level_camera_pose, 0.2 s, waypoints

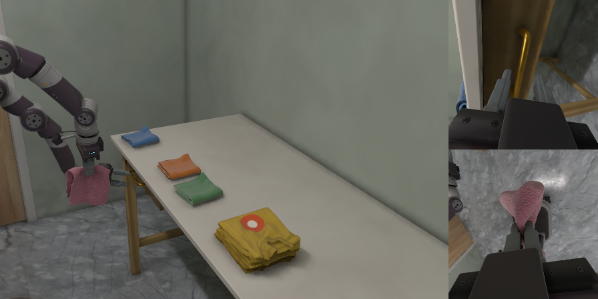R -416 706 1340, -12 97 22, 48 25 -84, 10. L -388 950 1735, 83 34 45, -30 94 -17, 39. Base. Camera 1648, 1 42 91, 100 -3 0
R396676585488597522548525416010 L403738684583534545470594483039 B500500500

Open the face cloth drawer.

R396676585488597522548525416006 L409740687583535545470594483033 B499500500
